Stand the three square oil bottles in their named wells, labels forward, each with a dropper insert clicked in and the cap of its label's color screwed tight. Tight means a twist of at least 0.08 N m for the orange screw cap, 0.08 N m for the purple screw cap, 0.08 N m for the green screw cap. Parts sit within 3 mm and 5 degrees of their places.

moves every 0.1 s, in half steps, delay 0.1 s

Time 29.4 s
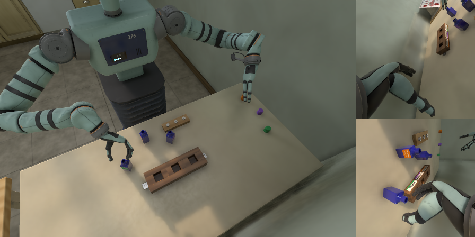C557 R445655306507579439590521537046t513510605i520569605m505569605e349615326 L574633370521592467531525592081t513510603i518411604m503410605e558631468

R479480495533428509500e507464487
R482480494529426504500e521488485
R481484496526424501500e530502482
R481490496521424495500
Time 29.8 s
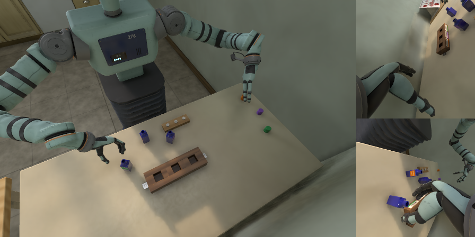C557 R442652306527591469555512583046t513510605i520569605m505569605e352610323 L574633370521592467531525592081t513510603i518411604m503410605e558631468

R488498496519432491500
R497510498512454494500
R506522499504478498500
R504518501500492500500
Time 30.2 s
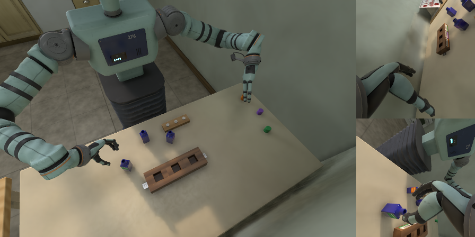C557 R440653306540592493516500599046t513510605i520569605m505569605e360614320 L574633370521592467531525592081t513510603i518411604m503410605e558631468

R500504500500498500500
hold
R499498502
hold
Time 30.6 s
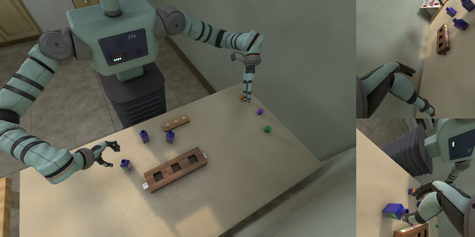C557 R441655306540592494514500599046t513510605i520569605m505569605e360614320 L574633370521592467531525592081t513510603i518411604m503410605e558631468

hold
hold
R507518500500498500500
R516540499
R522554496498498499500
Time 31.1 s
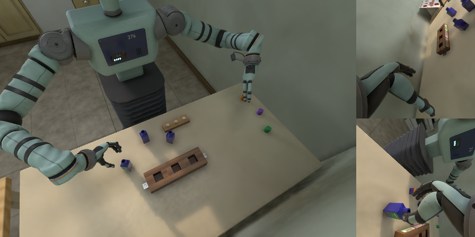C557 R443660306540592495513500599046t513510605i520569605m505569605e363617320 L574633370521592467531525592081t513510603i518411604m503410605e558631468

R525558496t500504500i500497500m500497500
R521548498t500506500i500495500m500495500
R514532501i500495500m500495500
R506516502t500505500i500495500m500495500
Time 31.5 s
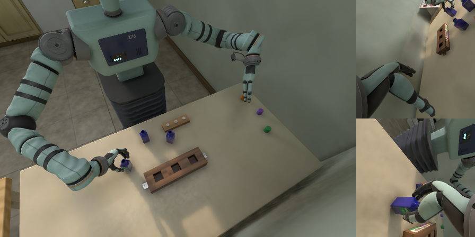C557 R448671305540591495512500599038t513514605i520565605m505565605e368624320 L574633370521592467531525592081t513510603i518411604m503410605e558631468

Rt500504500i500495500m500495500
Rt500504500i500495500m500495500
Rt500505500i500495500m500495500
Rt500499500i500495500m500495500
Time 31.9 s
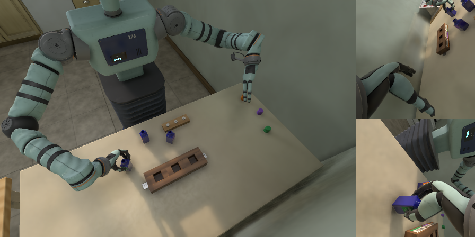C557 R448671305540591495513500599030t513517605i520559605m505560605e369625320 L574633370521592467531525592081t513510603i518411604m503410605e558631468

Rt500501500i500499500m500499500
Rt500509498i500497499m500497499
Rt501517496i499495499m500495498
Rt502521495i499492498m500493497
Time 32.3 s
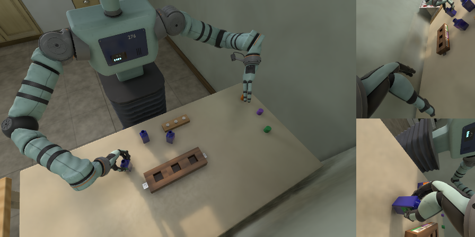C557 R448671305540591494513500599028t513518605i520558605m505559606e369625320 L574633370521592467531525592081t513510603i518411604m503410605e558631468

Rt502519495m500492497
R499494502500502500500i499490497m499490496
R502476501502508501500
R508458499504518501500m499491497
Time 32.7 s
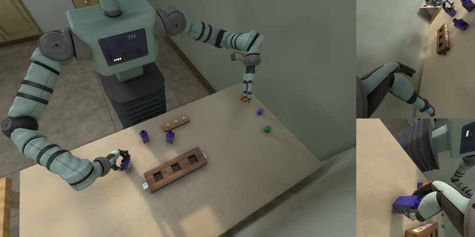C557 R449670305540592494515500599026t513519604i520558605m505558605e368624320 L574633370521592467531525592081t513510603i518411604m503410605e558631468

R520448497507542500500
R527446493512564501500
R533448492514574501500
R536452491516578499500
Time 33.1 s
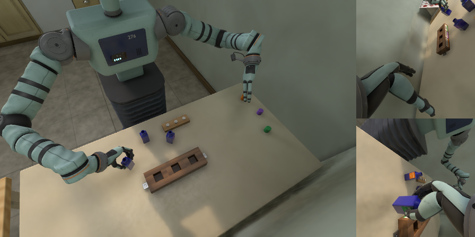C557 R456658302532593484561492579026t513519604i520558605m505558605e364620320 L574633370521592467531525592081t513510603i518411604m503410605e558631468

R539462491514580498500
R539472491511578498500
R537480490508578499500
R537488492508580499500
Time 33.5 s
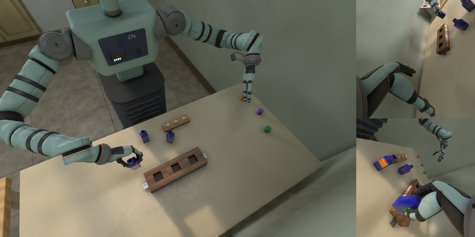C557 R463653300521595477592488536026t513519604i520558605m505558605e363615319 L574633370521592467531525592081t513510603i518411604m503410605e558631468

R537492492507580497500
R539496491506580499500
R539498491503580500500
R540498489500582500500
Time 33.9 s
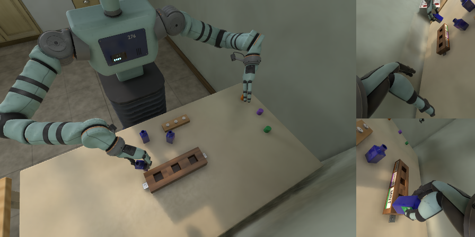C557 R471653298505596473597488477026t513519604i520558605m505558605e372617317 L574633370521592467531525592081t513510603i518411604m503410605e558631468

R540500489497582500500
R540502489496580502500
R539506491494578505500
R533510492493572507500
